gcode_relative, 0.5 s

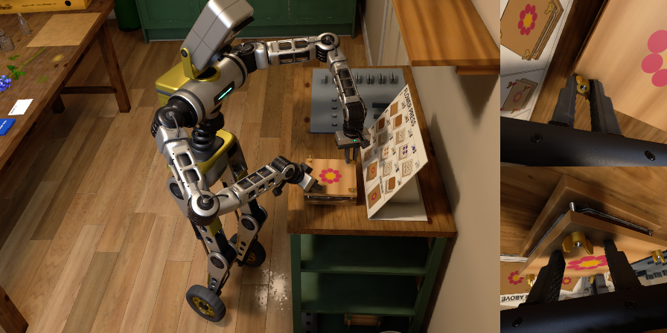R 429 24 72, 21 62 -76, -94 33 0, 46. L 490 200 72, 1 1 -100, -78 -63 -1, 16. Base. Camera 970 -1070 1253, -44 60 -67, 84 53 -8

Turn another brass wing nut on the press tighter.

T1 G91 G1 X0.0 Y0.0 Z0.0 A0.0 B0.0 C0.0 S45.9
T2 G91 G1 X0.0 Y0.0 Z0.0 A0.0 B0.0 C0.0 S39.9
